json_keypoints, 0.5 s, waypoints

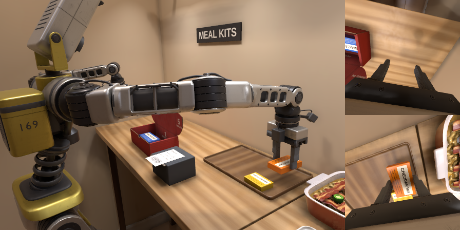R 533 -498 931, 0 0 -100, -26 -97 0, 54. L 445 323 1002, 17 -4 -98, 22 98 0, 66. Base. Camera -172 -828 1311, 60 75 -28, 76 -64 -7
{"right": {"points": [533.1, -497.9, 1051.1, 543.0, -462.4, 931.1, 523.7, -533.6, 931.1]}, "left": {"points": [424.4, 328.2, 1119.8, 454.2, 365.0, 1001.5, 435.6, 281.4, 1001.9]}, "base": [0.0, 0.0, 0.000]}

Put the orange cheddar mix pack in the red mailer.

{"right": {"points": [499.7, -417.6, 1098.3, 499.8, -382.4, 978.2, 500.5, -453.4, 978.4]}, "left": {"points": [424.3, 328.2, 1119.8, 454.3, 364.9, 1001.5, 435.7, 281.3, 1001.8]}, "base": [-0.1, 0.0, 0.000]}
